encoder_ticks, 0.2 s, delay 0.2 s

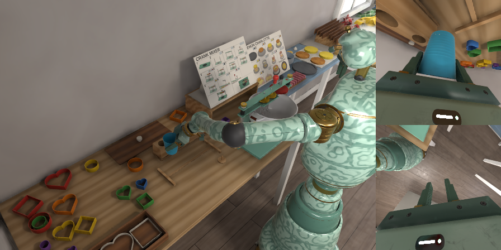R joints 109 103 -84 136 -126 133 -60, 256 -419 1118, -1 2 -100, 70 -71 -1, 31. L joints 100 61 -122 87 -156 62 -102, 584 521 968, 54 46 -71, -65 76 1, 73. Torso joints 373. Base. Camera -227 1138 1943, 57 -51 -65, -67 -74 0
3287,3223,1088,3590,610,3558,1368,31,3184,2741,655,3034,278,2754,884,73,373,0,0,2048

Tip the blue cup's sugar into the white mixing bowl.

3287,3225,1088,3591,610,3558,1367,31,3185,2742,655,3036,277,2755,884,67,373,-15,-85,2048
